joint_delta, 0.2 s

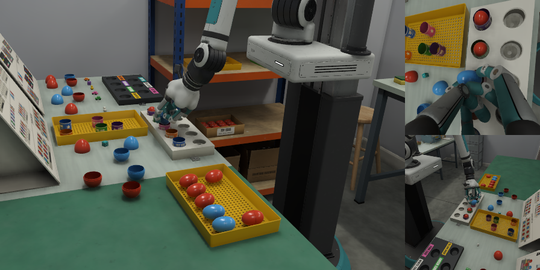R joints -27 35 128 -77 35 -30, 500 73 63, 36 -44 -82, -53 63 -57, 20, tips 0 29 98, 22 -6 148, 5 -12 115, -6 -11 115, -23 -7 149. Torso joints 714. Camera 815 1249 527, -32 -86 -39, -94 33 5

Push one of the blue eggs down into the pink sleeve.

R500503499496499505502t500499502i481500491m487499487r513498488l519502491
